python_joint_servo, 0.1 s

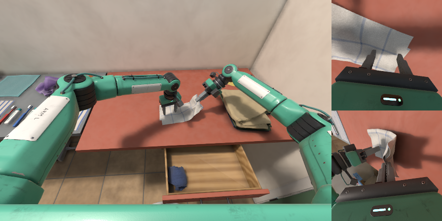R joints 64 37 -64 69 112 -82 10, 674 -184 926, -18 69 -71, 17 -68 -71, 2. L joints 83 8 -102 70 87 -75 -98, 652 -26 857, 0 0 -100, -32 95 0, 58. Torso joints 655. Base. Head 0 48. Camera 136 -2 1444, 66 0 -75, 0 -100 0
right.servo_j([1.117, 0.651, -1.124, 1.211, 1.954, -1.427, 0.170])
right.gripper.move(0.002)
left.servo_j([1.445, 0.138, -1.775, 1.218, 1.522, -1.316, -1.715])
left.gripper.move(0.058)
torso.move(0.655)
base.move(0.000, 0.000, 0.000)
head.move(-0.001, 0.839)

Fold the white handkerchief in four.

right.servo_j([1.119, 0.645, -1.124, 1.199, 1.954, -1.429, 0.164])
right.gripper.move(0.000)
left.servo_j([1.456, 0.144, -1.777, 1.233, 1.530, -1.321, -1.603])
left.gripper.move(0.057)
torso.move(0.656)
head.move(-0.003, 0.839)
